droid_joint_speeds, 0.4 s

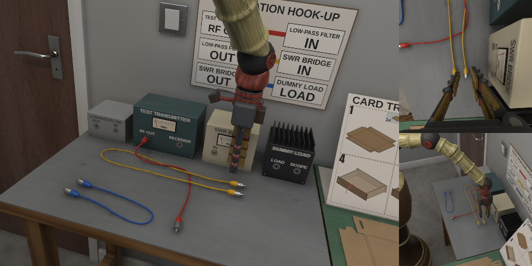R joints 23 46 23 66 0 44 62, 684 -277 76, 0 0 -100, 100 9 0, 29. Torso joints 315. Camera 21 -377 495, 85 27 -46, 35 -93 11

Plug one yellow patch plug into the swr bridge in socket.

[-0.02, 0.11, 0.04, -0.05, -0.05, -0.12, 0.05, 0.81, 0.000]
